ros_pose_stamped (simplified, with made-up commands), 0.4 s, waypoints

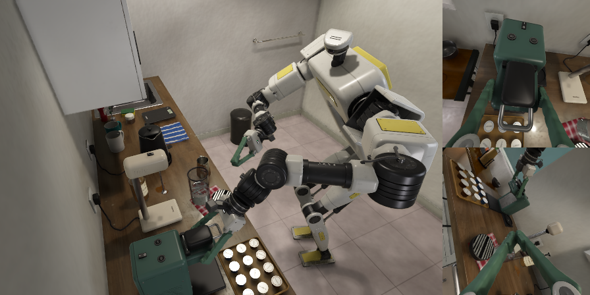R 580 225 191, 64 75 -17, 37 -10 93, 0. L 719 591 195, 63 16 -76, 27 -96 2, 96. Camera 672 1064 916, -3 -79 -61, -100 6 -2
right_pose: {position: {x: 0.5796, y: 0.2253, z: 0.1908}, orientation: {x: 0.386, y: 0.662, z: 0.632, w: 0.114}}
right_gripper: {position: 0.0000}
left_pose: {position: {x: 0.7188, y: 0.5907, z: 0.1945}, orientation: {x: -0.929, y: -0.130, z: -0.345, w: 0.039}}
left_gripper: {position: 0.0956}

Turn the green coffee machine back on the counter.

right_pose: {position: {x: 0.5808, y: 0.2262, z: 0.1898}, orientation: {x: 0.386, y: 0.662, z: 0.632, w: 0.114}}
right_gripper: {position: 0.0002}
left_pose: {position: {x: 0.7199, y: 0.5920, z: 0.1922}, orientation: {x: -0.927, y: -0.133, z: -0.347, w: 0.039}}
left_gripper: {position: 0.0860}
